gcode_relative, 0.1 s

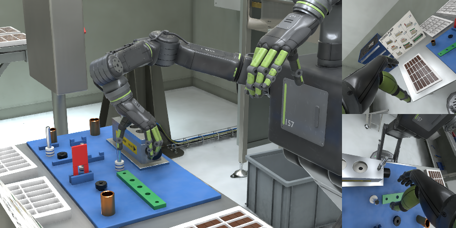R 482 -196 91, 17 -10 -98, -82 53 -20, 66, tips 15 6 124, 21 88 125, 4 87 125, -13 88 122, -27 90 109. L 372 209 343, 0 0 -100, -100 0 0, 96, tips 15 12 123, 21 -106 124, 4 -106 125, -13 -107 122, -28 -104 102. Base. Camera 1031 991 625, -46 -83 -32, -87 49 -1

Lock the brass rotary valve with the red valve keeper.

T1 G91 G1 X6.7 Y-1.8 Z4.4 A-1.1 B-1.0 C-7.3 S66.1
